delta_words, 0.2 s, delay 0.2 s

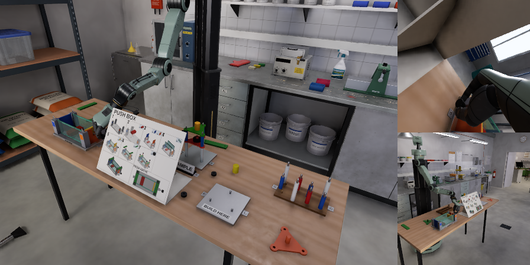R -483 654 1108, -36 91 20, -55 -4 -83, 7, tips 21 37 148, 21 74 149, 8 54 76, -13 52 68. Base. Camera 734, 1 49 87, 100 -2 0

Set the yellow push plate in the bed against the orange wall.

R right 3 down 11 near 2 tipaway 0 close 7t502521493i503480493m500500501r500500500 B500500500
